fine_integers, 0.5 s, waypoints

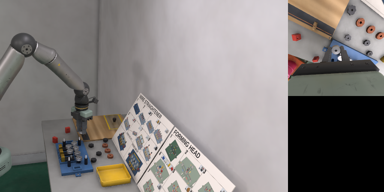R 386 -312 74, 0 0 -100, -36 -93 0, 28. Base. Camera -945 -992 807, 91 25 -33, 29 -96 7
38648,-31169,7433,30895,-5680,23,2798,0,0,0

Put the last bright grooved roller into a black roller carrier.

24671,-34274,7388,29191,-11595,-44,1490,1,-1,-2
